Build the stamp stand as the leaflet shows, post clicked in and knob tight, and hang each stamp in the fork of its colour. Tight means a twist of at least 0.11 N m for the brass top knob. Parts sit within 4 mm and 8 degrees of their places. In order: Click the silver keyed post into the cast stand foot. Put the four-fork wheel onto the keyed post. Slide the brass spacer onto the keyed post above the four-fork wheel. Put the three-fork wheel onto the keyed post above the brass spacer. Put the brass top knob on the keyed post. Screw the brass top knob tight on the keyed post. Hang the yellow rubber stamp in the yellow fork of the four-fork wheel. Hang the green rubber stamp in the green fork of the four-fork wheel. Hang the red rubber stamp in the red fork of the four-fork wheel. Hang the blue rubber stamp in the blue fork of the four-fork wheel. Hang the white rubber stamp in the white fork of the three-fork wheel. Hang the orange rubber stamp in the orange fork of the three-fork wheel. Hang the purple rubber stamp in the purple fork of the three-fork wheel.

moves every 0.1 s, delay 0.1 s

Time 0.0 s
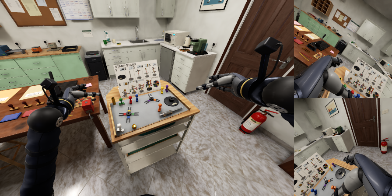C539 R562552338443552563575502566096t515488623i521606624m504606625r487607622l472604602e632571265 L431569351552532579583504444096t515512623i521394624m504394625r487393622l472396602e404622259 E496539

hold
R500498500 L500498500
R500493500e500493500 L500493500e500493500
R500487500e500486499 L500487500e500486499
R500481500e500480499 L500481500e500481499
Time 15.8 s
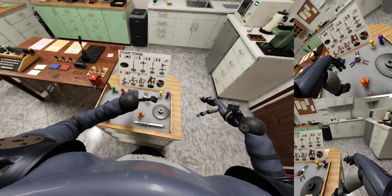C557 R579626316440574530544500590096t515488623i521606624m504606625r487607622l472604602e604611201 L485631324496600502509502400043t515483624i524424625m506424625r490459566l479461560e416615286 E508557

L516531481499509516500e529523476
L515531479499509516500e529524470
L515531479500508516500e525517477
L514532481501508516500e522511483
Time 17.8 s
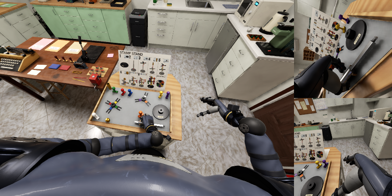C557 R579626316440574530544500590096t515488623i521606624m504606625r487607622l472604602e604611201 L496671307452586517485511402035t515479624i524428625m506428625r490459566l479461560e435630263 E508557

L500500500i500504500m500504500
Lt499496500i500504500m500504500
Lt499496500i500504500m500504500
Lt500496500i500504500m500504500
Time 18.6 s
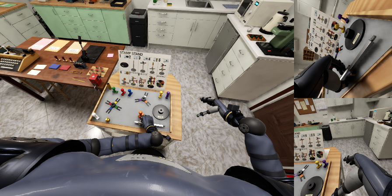C557 R579626316440574530544500590096t515488623i521606624m504606625r487607622l472604602e604611201 L496672307452586517485511402019t515471625i524437626m506437625r490459566l479461560e435630263 E508557

Lt501484495i499508497m500506497r500500498l500500498
Lt503474490i497513495m500510494r500500497l500500497
Lt503473489i497514495m500512494
Lt503473489i497515495r500500497l501500497
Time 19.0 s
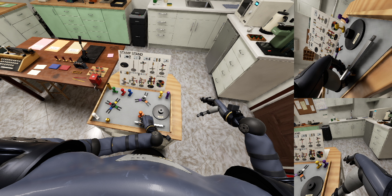C557 R579626316440574530544500590096t515488623i521606624m504606625r487607622l472604602e604611201 L496672307452586517485511402016t515469624i524438625m506438625r490460564l479461558e435630263 E508557

Li498515495m499512495r500500497
L500498500t503474490l501499498
L500488500r500500497l500500498
L501477502499500498500
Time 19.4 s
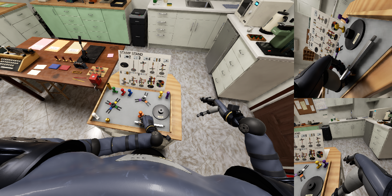C557 R579626316440574530544500590096t515488623i521606624m504606625r487607622l472604602e604611201 L496671307452586517485511402015t515468624i524438625m506438624r490460561l479461555e435630263 E508557

L505475505498500492500r500499497l500500498
L508480508497500486500
L509485509497501483500
L509488510496501482500r499499498l500499499e488497503
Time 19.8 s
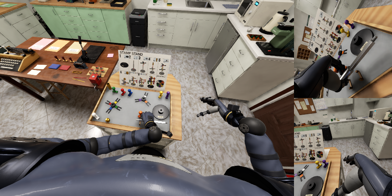C557 R579626316440574530544500590096t515488623i521606624m504606625r487607622l472604602e604611201 L498662310465593514486510402015t515468624i524438625m506438624r491459558l479461553e433629264 E508557

L509490510496501482500
L510490511497501482500
L509490510497501483500r500499499l500499499
L509490509496500482500
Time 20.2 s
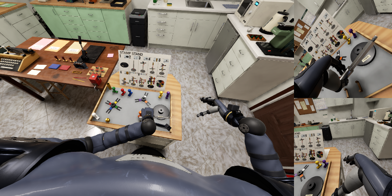C557 R579626316440574530544500590096t515488623i521606624m504606625r487607622l472604602e604611201 L504658314491599509487508401015t515468624i524438625m506438624r490458556l479460552e428628264 E508557

L509490510496501482500
L509491510497501482500
L509490510497501482500e488496502
L509491510496500482500e488496502
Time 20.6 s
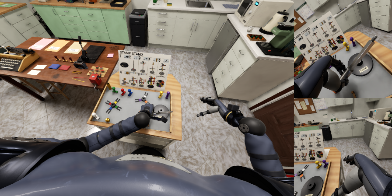C557 R579626316440574530544500590096t515488623i521606624m504606625r487607622l472604602e604611201 L509654318517599504487506401015t515468624i524438625m506438624r490457556l478459551e424627264 E508557

L510491511497500482500
L510492510497501482500
L509491509497501482500
L509491510496501483500
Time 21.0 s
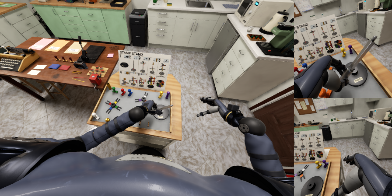C557 R579626316440574530544500590096t515488623i521606624m504606625r487607622l472604602e604611201 L514651321539592499487504401015t515468624i524438625m506438624r490457556l478459551e420626264 E508557

L509492510496501483500
L510492510497501482500
L510493510497500482500
L510492510497500482500
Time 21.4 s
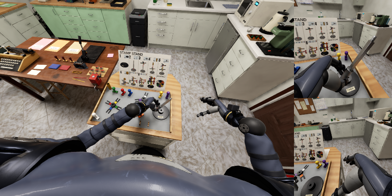C557 R579626316440574530544500590096t515488623i521606624m504606625r487607622l472604602e604611201 L519647325561579493487502401015t515468624i524438625m506438624r490457556l478459551e417625264 E508557

L510493509497501482500
L509494509497501483500
L508499509497500485500
L507504507497500487500
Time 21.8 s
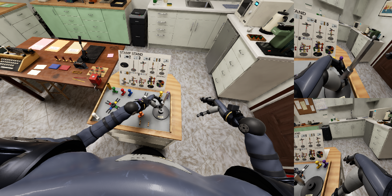C557 R579626316440574530544500590096t515488623i521606624m504606625r487607622l472604602e604611201 L524643330581558489486500401015t515468624i524438625m506438624r490457556l478459551e416624265 E508557

L504510504498500492500
L501513501
L500510499
hold
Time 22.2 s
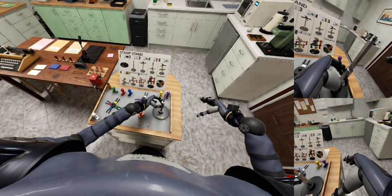C557 R579626316440574530544500590096t515488623i521606624m504606625r487607622l472604602e604611201 L526647331586550487486499401015t514468624i524438625m506438624r490457556l478459551e416624266 E508557

hold
Lt505474489l500499500
hold
L500502500
L500504500501501500500
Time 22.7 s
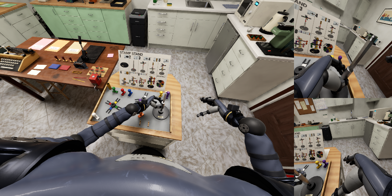C557 R579626316440574530544500590096t515488623i521606624m504606625r487607622l472604602e604611201 L526648331586550487486499401015t515468624i524438625m506438624r490457556l478458551e416624266 E508557

L500505500
L500504501
L500505500
L500505499
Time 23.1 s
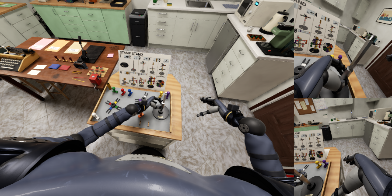C557 R579626316440574530544500590096t515488623i521606624m504606625r487607622l472604602e604611201 L526650331586550487485500401015t515468624i524438625m506438624r490457556l478458551e416624267 E508557

L500505499
L500504500
L500505500
L500505500
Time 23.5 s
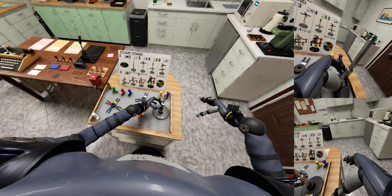C557 R579626316440574530544500590096t515488623i521606624m504606625r487607622l472604602e604611201 L526652331586550487485500401015t515468624i524438625m506438624r490457556l478458551e416624267 E508557

L500505500
L500504500
L499505500
L499505500
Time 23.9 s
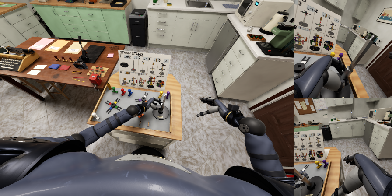C557 R579626316440574530544500590096t515488623i521606624m504606625r487607622l472604602e604611201 L526654331586550487485500401015t515468624i524438625m506438624r490457556l478458551e416624267 E508557

L500505500
L500504500
L500505499
L500505500
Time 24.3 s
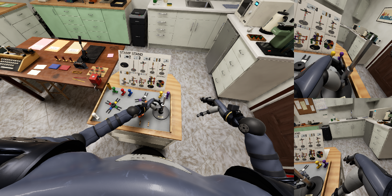C557 R579626316440574530544500590096t515488623i521606624m504606625r487607622l472604602e604611201 L526656331586550487485500401015t515468624i524438625m506438624r490457556l478458551e417624267 E508557

L500505500
L499506500
L500506499
L500499500
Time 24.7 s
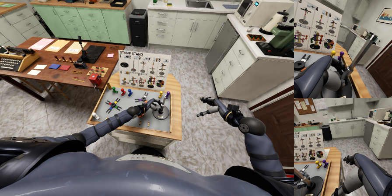C557 R579626316440574530544500590096t515488623i521606624m504606625r487607622l472604602e604611202 L526658332586549487485501401015t516468624i524438625m506439624r490457556l478458551e417624268 E508557

hold
hold
hold
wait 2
L500499500
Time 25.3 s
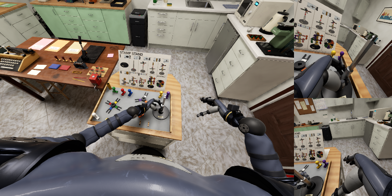C557 R579626316440574530544500590096t515488623i521606624m504606625r487607622l472604602e604611201 L526657331586550487485500401015t515468624i524438625m506439624r490457556l478458551e417624267 E508557

L500497500
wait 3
Lt502486496i499508497m500506498
Lt501500500i500501500m500501500
Lt500501500i500498500m500499500
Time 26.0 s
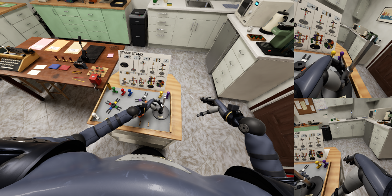C557 R579626316440574530544500590096t515488623i521606624m504606625r487607622l472604602e604611201 L526657331586550487485500401016t514469624i524438625m506438625r490457556l478458551e417624266 E508557

Lt500502500i500497500m500497500
L500500499t501502500i500496500m500496500
Lt501507500i500492500m500492500r500501502l500501501
Lt501511500i500489500m500489500r500503503l501502505
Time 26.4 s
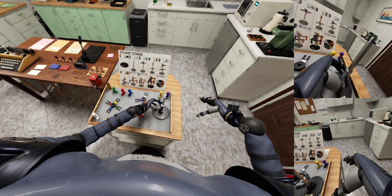C557 R579626316440574530544500590096t515488623i521606624m504606625r487607622l472604602e604611201 L526656331586550487485500401023t514472624i524434625m506435625r490457556l478458551e417624267 E508557

Lr500502506l500501503
Lm500494500r500501504l501502505
Lr500500503l501501504
Lr500500502
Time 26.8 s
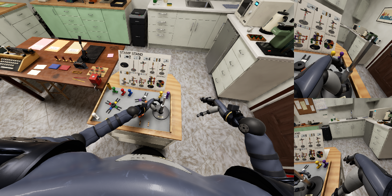C557 R579626316440574530544500590096t515488623i521606624m504606625r487607622l472604602e604611201 L526657331586550487485500401042t515482624i524424625m506425625r490460561l478460555e417624267 E508557

Lr500500502
Lr500500502l500500502
Lr500500502
Lr500500502
Lr500500502
hold
L496497501
